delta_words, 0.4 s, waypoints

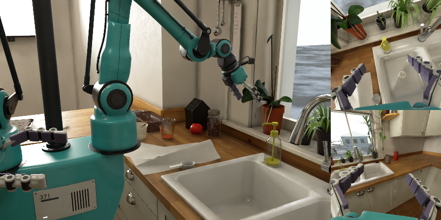R -194 217 525, 100 7 2, 0 25 -97, 116. L 327 276 1210, 52 82 22, 39 0 -92, 116. Camera 1496, 0 24 97, 100 1 0

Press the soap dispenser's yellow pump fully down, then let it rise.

done
